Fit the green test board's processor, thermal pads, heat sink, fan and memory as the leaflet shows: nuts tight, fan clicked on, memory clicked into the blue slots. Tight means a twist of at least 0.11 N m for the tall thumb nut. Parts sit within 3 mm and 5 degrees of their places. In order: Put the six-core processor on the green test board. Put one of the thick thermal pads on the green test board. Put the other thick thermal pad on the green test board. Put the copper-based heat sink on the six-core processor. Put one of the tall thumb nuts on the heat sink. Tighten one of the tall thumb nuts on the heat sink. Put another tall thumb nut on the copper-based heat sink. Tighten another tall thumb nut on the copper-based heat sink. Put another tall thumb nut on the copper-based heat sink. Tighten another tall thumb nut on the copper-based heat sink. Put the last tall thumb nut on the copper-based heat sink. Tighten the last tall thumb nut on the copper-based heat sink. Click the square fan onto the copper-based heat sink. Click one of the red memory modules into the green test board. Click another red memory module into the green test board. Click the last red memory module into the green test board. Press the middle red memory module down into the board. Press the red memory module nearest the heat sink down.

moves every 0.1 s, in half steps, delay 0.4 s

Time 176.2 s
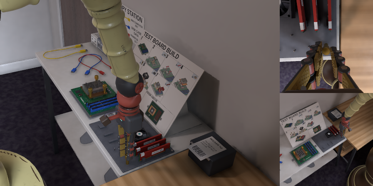C533 R502695453501600500552499415017e470532417

hold
hold
hold
R502496500
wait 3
R500482498
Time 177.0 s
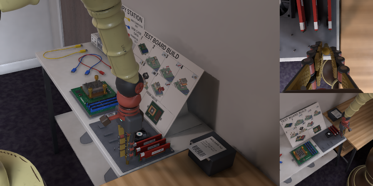C533 R502695453501600500552499415016e470532417

R500468500
R495462505502492500500
R491468515502484500500
R483476531500468500500
R475480547500454500500
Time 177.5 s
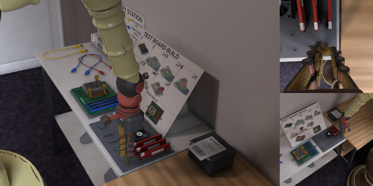C533 R502694453500600499552499415016e470531417

R466484564500436500500
R461484576500424502500
R456484587500412502500
R452482596502404501500
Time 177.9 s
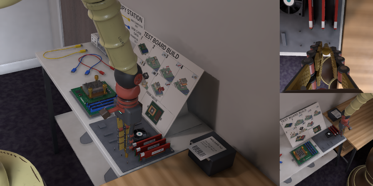C533 R500688457501600500561500421016e466528416

R448482599500400502500
R446482600500400502500
R449482601502400501500
R448484599502400501500
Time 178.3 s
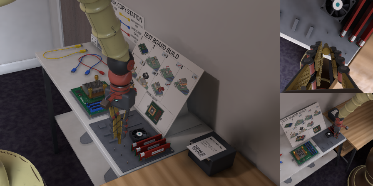C533 R493685472501600500592499461016e461528423

R451482601502400501500
R448482599502400501500
R449480601502400501500
R448482599502400501500
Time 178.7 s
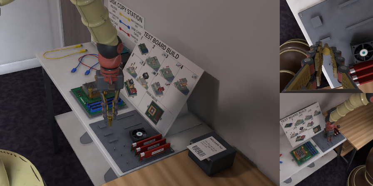C533 R482683492500600499596500529016e454532432

R448482599502400501500
R448482599502400501500
R449482601502400500500
R448482599502400500500
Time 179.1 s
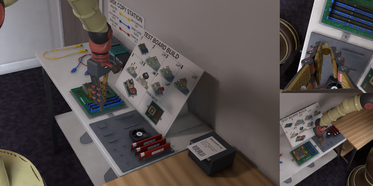C533 R472680513500600499555501584016e448537442

R448482599502400501500
R448484599502400501500
R450494599502402501500
R453510592504408501500
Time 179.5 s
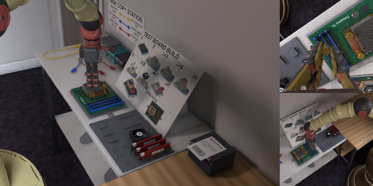C533 R462677534500600499489501599016e442545451

R465530566502430501500
R477542541502456501500
R491540515502480501500
R497526503
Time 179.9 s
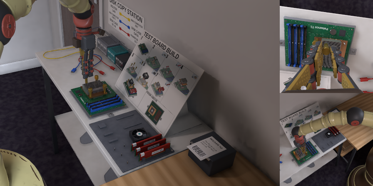C533 R451675554501600499428501569016e436557461

R501512494
R499504494502500500500
hold
hold
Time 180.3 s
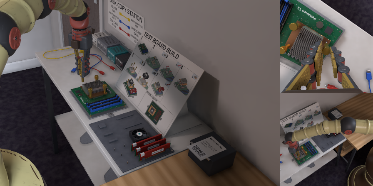C533 R446683565500600499408500539016e434572468

hold
hold
R501494496
hold
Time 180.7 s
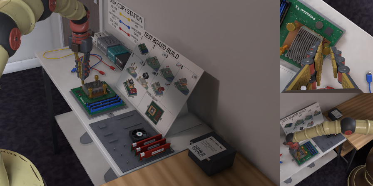C533 R446685565500600500408500539016e434573468

hold
R501494494
hold
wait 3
R500496498
